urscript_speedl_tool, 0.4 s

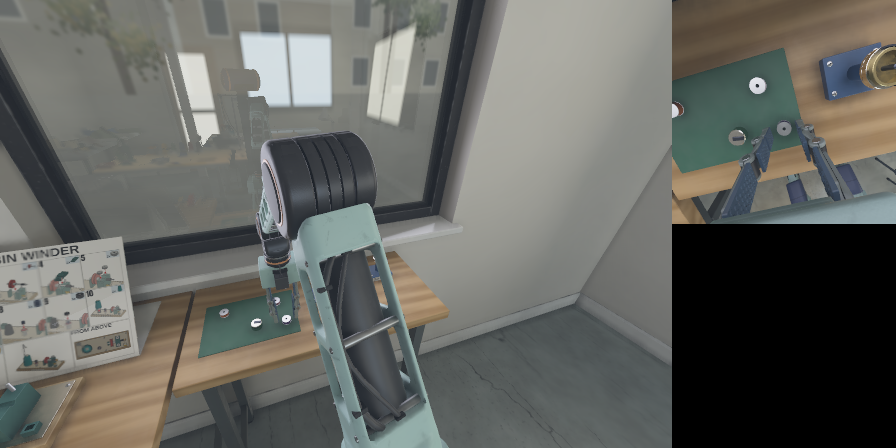R -142 551 497, 0 100 0, 95 0 31, 41. Base. Camera 592, 0 48 88, 100 0 0

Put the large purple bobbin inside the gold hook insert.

speedl(in_tool([0.000, 0.000, 0.019, 0.00, 0.00, 0.00]), a=5)
rq_move(178)
set_base([0.000, 0.000, 0.000])
